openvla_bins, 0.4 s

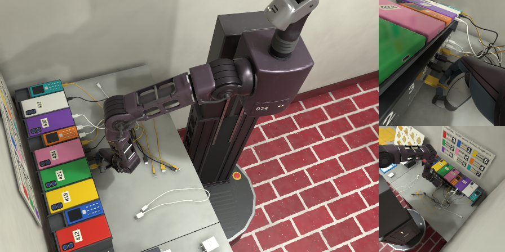R -341 148 1556, -50 59 64, -39 -81 44, 3, tips 14 25 90, 16 45 92, 6 37 62, -9 34 55, -18 33 50. Base. Camera 1450, 12 -52 -84

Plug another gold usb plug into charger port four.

128 128 128 128 128 128 0 128 132 128 128 127 128 127 128 128 128 128 128 128 128 128 128 128 128
